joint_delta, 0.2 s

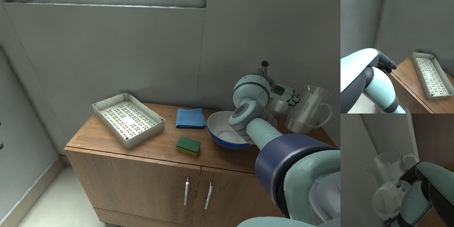R joints 59 34 61 36 -92 -65 134, 400 -893 168, 18 -75 -64, -97 -25 1, 70, tips 15 6 124, 20 91 125, 4 91 125, -13 86 122. L joints 48 29 -22 117 55 -89 79, 558 93 330, 1 -76 -65, -97 -16 18, 96, tips 15 12 123, 21 -106 124, 4 -106 125, -13 -107 122. Torso joints 431. Camera 121 -51 591, 65 -47 -60, -58 -82 1

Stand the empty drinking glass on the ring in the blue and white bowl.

R493477504544505496478485t501524498i500486500m500492499r500498500 L500500501500501500499500
